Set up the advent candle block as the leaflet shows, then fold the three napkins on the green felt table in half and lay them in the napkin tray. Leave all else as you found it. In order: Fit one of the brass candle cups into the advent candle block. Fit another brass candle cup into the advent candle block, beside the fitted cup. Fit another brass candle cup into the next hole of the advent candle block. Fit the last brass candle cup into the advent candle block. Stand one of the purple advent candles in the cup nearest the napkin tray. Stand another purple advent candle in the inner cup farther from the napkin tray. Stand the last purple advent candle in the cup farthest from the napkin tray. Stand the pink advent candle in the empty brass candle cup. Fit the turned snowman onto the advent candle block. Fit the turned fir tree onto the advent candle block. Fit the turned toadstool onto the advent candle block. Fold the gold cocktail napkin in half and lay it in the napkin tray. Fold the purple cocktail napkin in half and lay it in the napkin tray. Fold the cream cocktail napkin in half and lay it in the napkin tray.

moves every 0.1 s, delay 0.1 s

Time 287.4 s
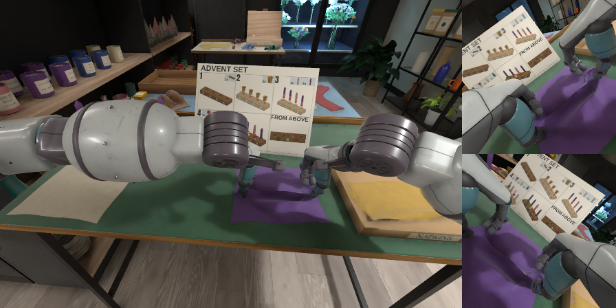C537 R557603347500600502492498600025t521536653i530580655m506581654e654562255 L510602350500600501473501404028t521466653i530418654m506418654e387548315 E504537

Rt500496500i500504500m500503500 L500500498500498500500t500504500i500495500m500496500
R500501499499499500500 L500500498t500506500i500494500m500494500
R500502499m500502500 L500501498
R500503500 L499503499
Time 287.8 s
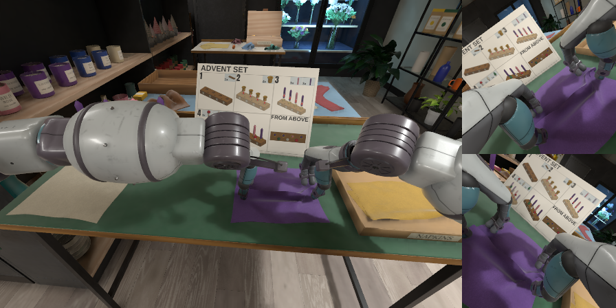C537 R557603347500600501490499600031t521532653i530584655m506584654e655562255 L510602349500600501475501403039t521472653i530412654m506412654e387548315 E504537

R500504500 L499504500
R500504500 L500504500
R500504500 L501504500
R500504500 L500504500
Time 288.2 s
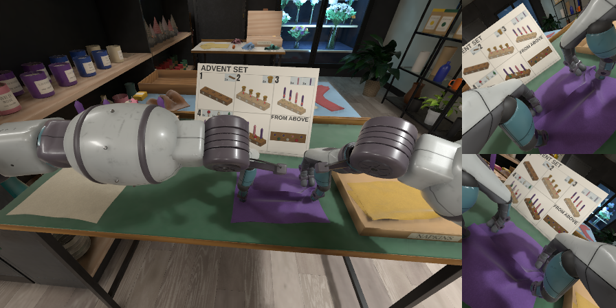C537 R557604347500600501490499600032t521532653i530584655m506584655e655562255 L510603349500600501475501403043t521474653i530410654m506410654e387549315 E504537

L500503500
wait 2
R500502501t501501500i500499500m500499500 L500502501t500499500
R500502502t501502500i500498500m500498500 L500502502t501495500i500503500m500501500
R500502503t501504500m500499500 L500502503t501488498i500507499m500504499
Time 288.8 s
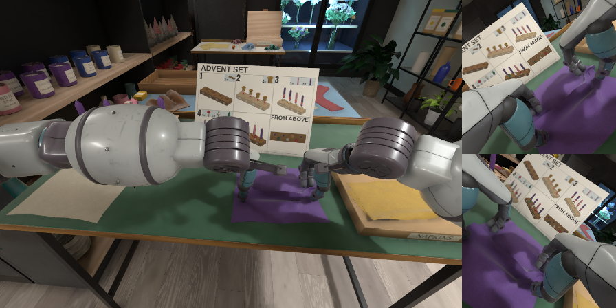C537 R557605347500600501490499600032t521532653i530584655m506584655e654563255 L510604349500600501475501403043t521474653i530410654m506410654e387549315 E504537

R500503503t501508499i500495499m500498499 L500503504t502480496i500511498m500506499
R500503503t501514497i500493498m500497499 L500503504t502476494i500514497m500508498
R500503504501500500500t502517496i500492498m500496499 L501502503t502481495i500512497m500508498
Rt501514496i500494498m500496499 L501501503m500507499
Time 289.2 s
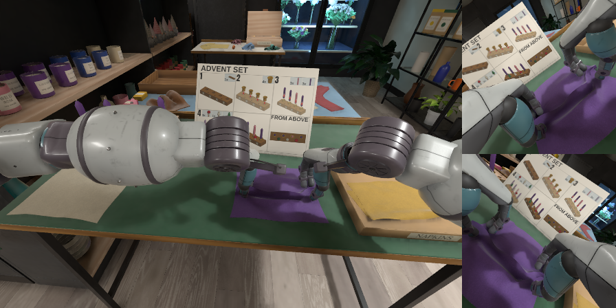C537 R557605348500600500490500600028t521533653i530580654m506582654e654563256 L510604350500600501475501403023t522460651i530419653m506414653e387549315 E504537

R500501503t501510497i500495499m500497499 L500501503t500497500
R500501502t500505499m500497499 L500500502t499501501i500501500m500503500
R500501502t500504500i500497500 L500500502t499502502i500501501m500502501
R500500502m500498500 L500500502
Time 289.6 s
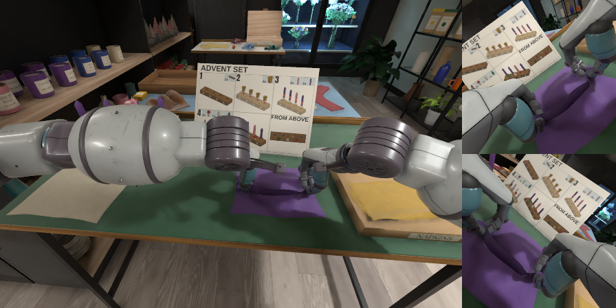C537 R557605349500600501490499600006t522548649i530572652m506578653e654563256 L511604351500600501475501403002t524448648i530428651m506422652e388550315 E504537

R500501503t500504499i500498499m500498500 L500501503
R500501503i500498500m500497501 L501501503m500501501
R500501502t500502500 L501501503t500500501m500501501
R500501503t500501500 L500501503i500501501
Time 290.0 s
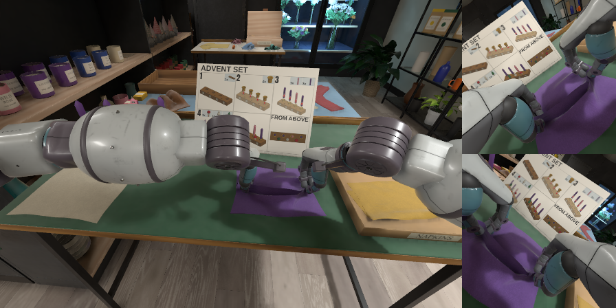C537 R557605350500600501490499600002t522550650i530570652m506575653e654563256 L511604352500600501475501403002t523450650i530429652m506425652e388550315 E504537

L500501503
Rt500500501i500500501 Lt499500501m500500501
Rt500498501i500502501 Lt499501501i500499501
Rt499497501 L500502501t499503501i500498501
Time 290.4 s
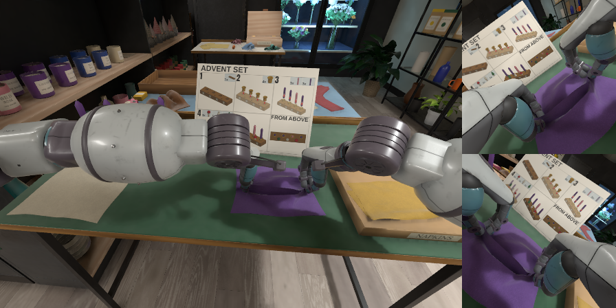C537 R557605350500600501490499600002t522549651i530570653m506573653e653564257 L511604353500600501475501403002t523451651i530430653m506427653e388550315 E504537

Rt499496502i500502501m500500501
R500502501i500502501 Lt499504501
Rt499495502m500501501 Li500497501
Rt499496501m500499500 Lt499504501m500499501
Rt499497501i500499500
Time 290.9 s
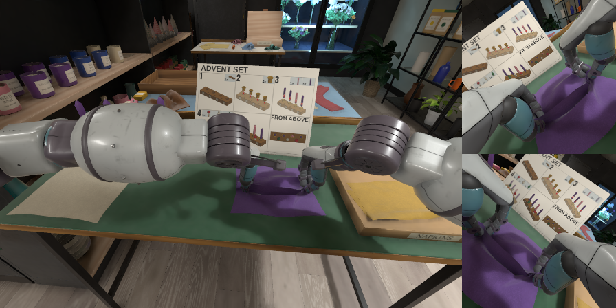C537 R557605351500600501490499600004t522548652i530572654m506573654e653564257 L511604353500600502475502403003t522452651i530430653m506428653e388550315 E504537

Rt500501499i500497499m500498499 Lt499500500i500500501m499500500
R501503501t500504499i500495499m500498499 L500502501499500501500t500494498i500503499m500502499
Rt501511496i500491497m500495498 L500502502t501487495i500508497m500504498
R500502502t502519493i499487495m501493497 Lt502481493i500512495m501506498
R500503502t502520492i499488495 L500502502m500505498
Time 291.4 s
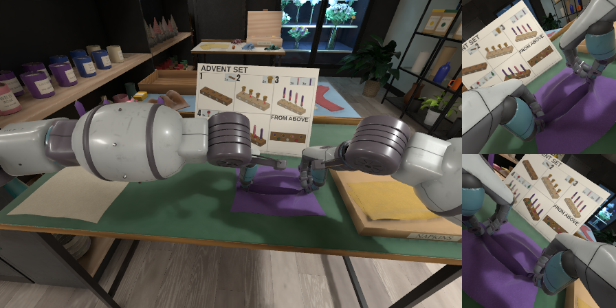C537 R557605351500600501490499600000t522549652i530568653m506571653e653564257 L511604353500600501475501403000t522450651i530431653m506429653e388549316 E504537

Rm500496498
Lt502483494i499512496m500503499
Ri500487495 Lt502483493i499513495
Rt502519493 Lm500504499
Lt502482493i499514495
Rm501496499
Rt502520492
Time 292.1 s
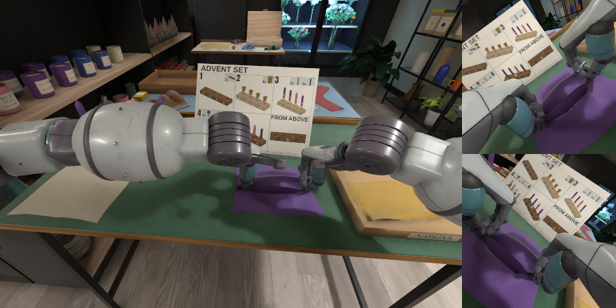C537 R557605351500600501490499600000t522551651i530568653m506567652e653564257 L511604354500600501475501403000t522448651i530431654m506432652e389549316 E504537

R501501502i500486495 L500501501i499514494m501504498
R501498501m500496498 L500498501t502481492e498496500
R501495501499500500500 L500495501i499515494e500493501
R500492500i499485494m500496498 L500492500
R500491500t502519492i498485494m500496499 L500491499
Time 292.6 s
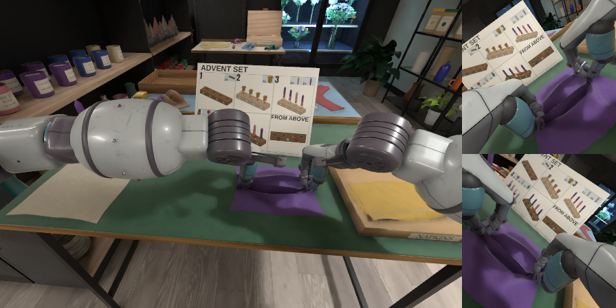C537 R557604351500600500490500600000t522553651i531568654m506566652e653563257 L511602353500600501475501403000t522448651i530430654m507433652e388548316 E504537

R500490500e501493501 L500490500
R500491500 L499491501
R500491500 L499492501
R500494499 L499494500
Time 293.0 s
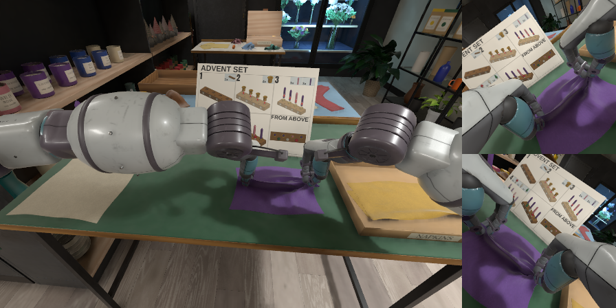C537 R557600351500600501490499600000t521553651i530568654m506565652e653561258 L511599353500600501475501403000t522448651i530430654m507433652e388546316 E504537

hold
R501499500
hold
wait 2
R500497500 L500497500
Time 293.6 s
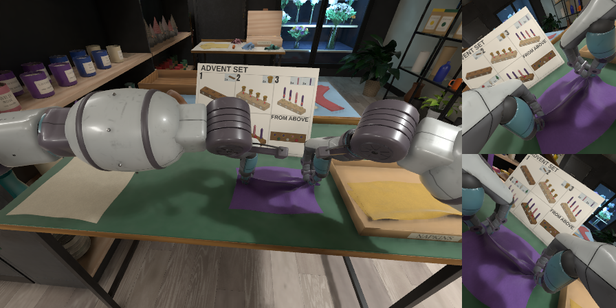C537 R557599351500600500490500600000t521553651i530568654m506565652e653560258 L511597353500600501475501403000t522448651i530430654m507433652e388545316 E504537

R501494500 L500495500
R501492500 L500493500
R501492500 L500493500
R500492500 L500493501
